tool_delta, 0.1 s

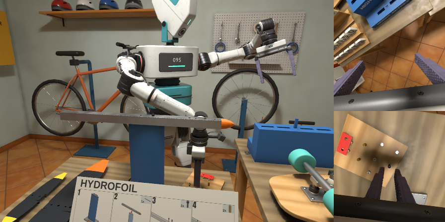R 127 500 722, 0 100 0, -18 0 -98, 26. L 543 108 1002, 22 94 -27, -81 33 48, 128. Base. Camera 588, 0 27 96, 100 -1 0

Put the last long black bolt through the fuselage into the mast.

R499501511500500500500 B500500500
